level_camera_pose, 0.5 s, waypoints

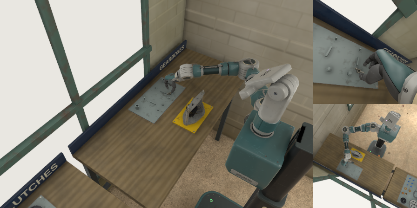R 85 1040 1099, 0 100 0, -65 0 76, 15, tips 15 26 124, 15 68 125, 7 43 74, -10 40 66, -21 39 60. Base. Camera 1091, 0 73 68, 100 0 0
R521760525500600500435500576015t500500500i500500500m500500500r500500500l500500500 B500500500

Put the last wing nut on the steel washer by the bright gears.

R521767525500600500435500576015m499500500r500500499
